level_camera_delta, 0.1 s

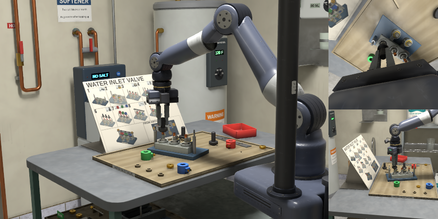R -13 374 1692, 0 100 0, 97 0 25, 16. Base. Camera 501, 0 19 98, 100 2 0

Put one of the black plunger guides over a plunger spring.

R501506500500500500491 B500500500
